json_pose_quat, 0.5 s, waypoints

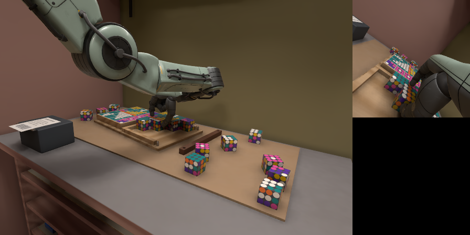R 662 -124 65, 19 36 -91, 41 82 41, 30, tips 19 22 148, 20 90 150, 8 52 89, -13 49 79. Base. Camera -70 -377 296, 93 23 -28, 25 -97 4
{"arm": {"position": [0.662, -0.124, 0.065], "rotation": [0.051, 0.225, 0.952, 0.202], "gripper": 0.030, "thumb": [0.019, 0.022, 0.148], "index": [0.020, 0.090, 0.150], "middle": [0.008, 0.052, 0.089], "ring": [-0.013, 0.049, 0.079]}, "base": [0.000, 0.000, 0.000]}

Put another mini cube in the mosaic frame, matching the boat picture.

{"arm": {"position": [0.661, -0.126, 0.084], "rotation": [0.038, 0.229, 0.963, 0.137], "gripper": 0.029, "thumb": [0.020, 0.022, 0.148], "index": [0.019, 0.090, 0.150], "ring": [-0.013, 0.048, 0.079]}}
